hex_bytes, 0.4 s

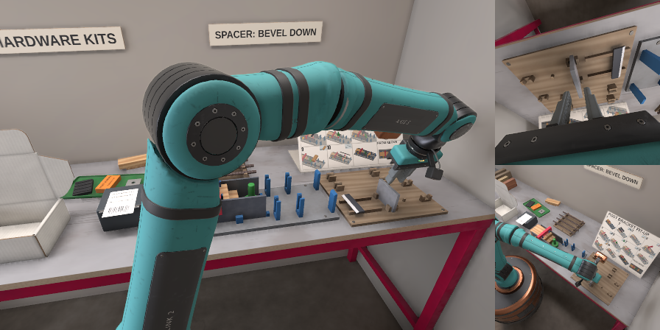R 408 411 647, -7 92 38, -99 0 -17, 25. Camera 510, -1 49 87, 100 2 0

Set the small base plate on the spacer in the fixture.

831808921800800800C5F
